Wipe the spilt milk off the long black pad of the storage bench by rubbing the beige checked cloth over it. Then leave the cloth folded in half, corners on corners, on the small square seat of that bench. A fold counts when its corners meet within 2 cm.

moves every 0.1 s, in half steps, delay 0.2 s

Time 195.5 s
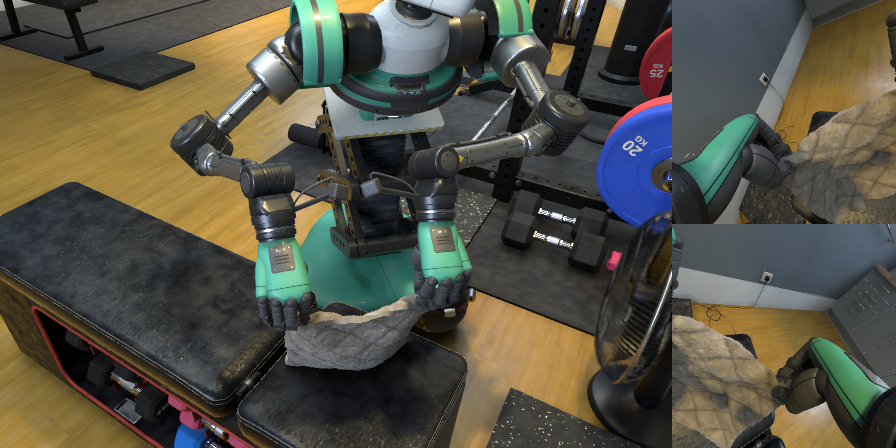C537 R487646382506600503518502402000t515529624i521544624m504544624r488547622l472549609e436621472 L535645391493600501482498598000t515470624i521455624m505457624r487453622l472451609e602602467

R511444474 L511444476
R507466484 L505464484
R504484494 L504484492
hold
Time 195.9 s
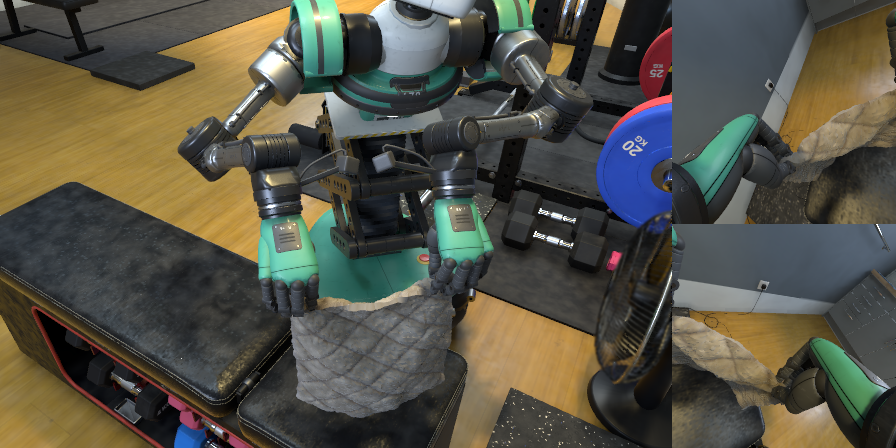C537 R489633376506600504518502402000t515529624i521544624m504544624r488547622l472549609e442618464 L538631385493600501482497598000t515470624i521455624m505457624r487453622l472451609e600596465

hold
hold
R498500500
hold
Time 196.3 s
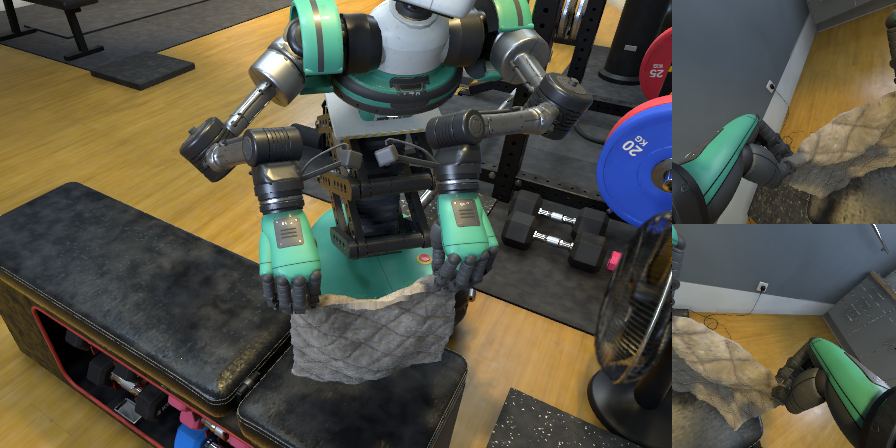C537 R490632375506600503518502402000t515529624i521544624m504544624r488547622l472549609e442618464 L538630384493600501482498598000t515470624i521455624m505457624r487453622l472451609e600596465

hold
hold
hold
hold
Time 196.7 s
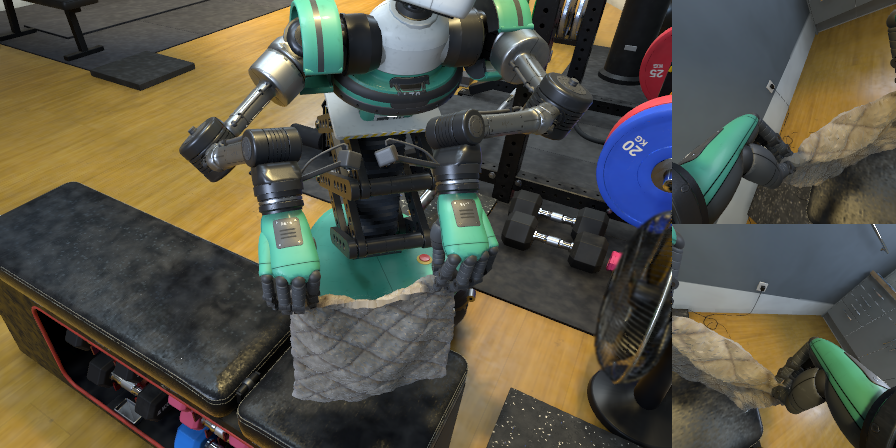C537 R490632375506600503518502402000t515529624i521544624m504544624r488547622l472549609e442618464 L538630384493600501482498598000t515470624i521455624m505457624r487453622l472451609e600596465

hold
hold
hold
hold
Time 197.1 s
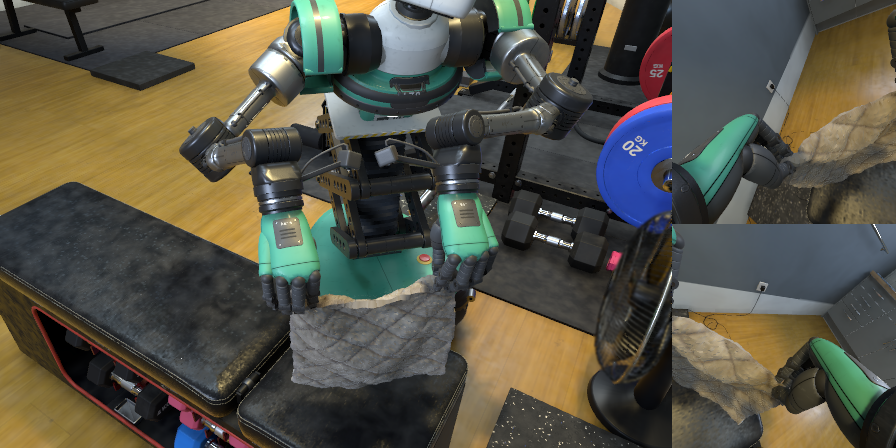C537 R490632375506600503518502402000t515529624i521544624m504544624r488547622l472549609e442618464 L538631384493600501482498598000t515470624i521455624m505457624r487453622l472451609e600596465

hold
hold
hold
hold
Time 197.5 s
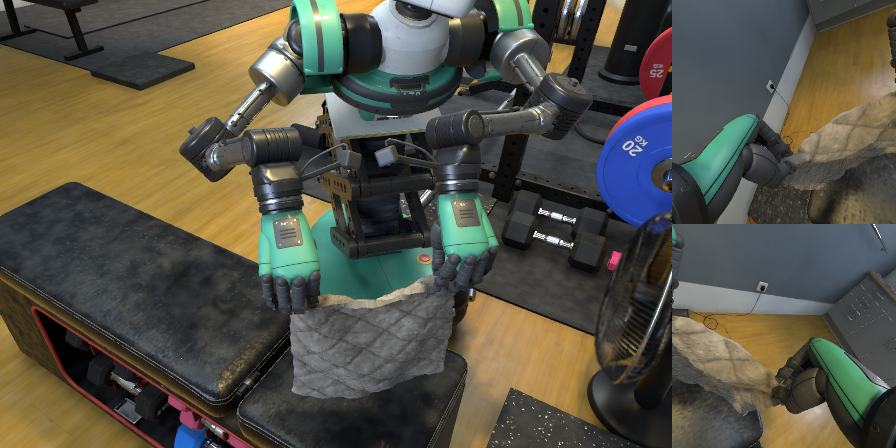C537 R490632375506600503518502402000t515529624i521544624m504544624r488547622l472549609e442618464 L538631384493600501482498598000t515470624i521455624m505457624r487453622l472451609e600596465

hold
hold
hold
hold
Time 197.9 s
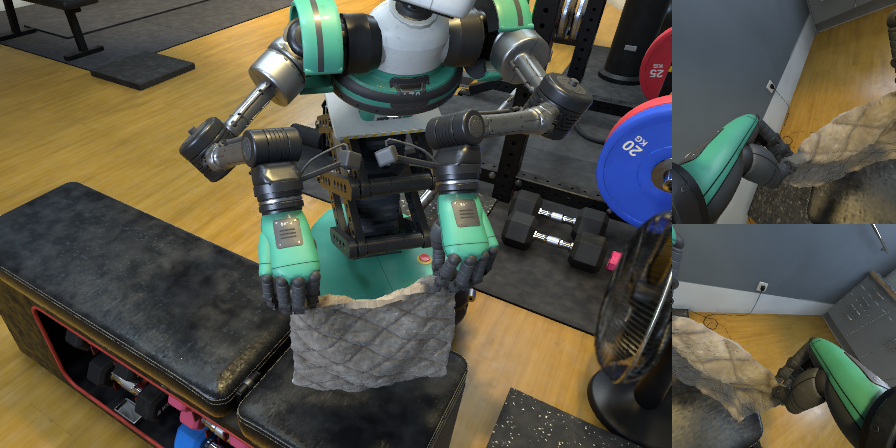C537 R490632375506600503518502402000t515529624i521544624m504544624r488547622l472549609e442618464 L538631384493600501482498598000t515470624i521455624m505457624r487453622l472451609e600596465

hold
hold
hold
hold
